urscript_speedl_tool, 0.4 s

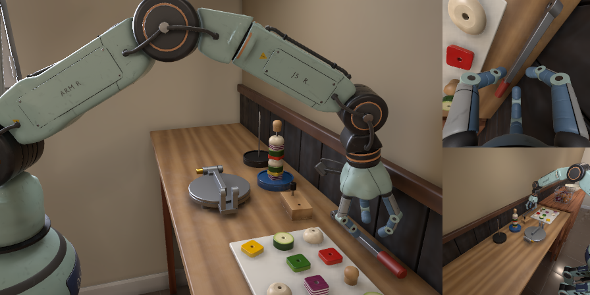R 287 397 606, 20 98 6, 94 -21 27, 39, tips 0 -27 146, 23 14 146, -24 14 146. Base. Camera 1311, -1 35 94, 100 2 0

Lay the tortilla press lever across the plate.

speedl(in_tool([0.003, 0.008, 0.066, 0.00, 0.00, 0.00]), a=5)
rq_move(186)
set_thumb([0.000, 0.000, 0.000])
set_index([0.000, 0.000, 0.000])
set_middle([0.000, 0.000, 0.000])
set_base([0.000, 0.000, 0.000])
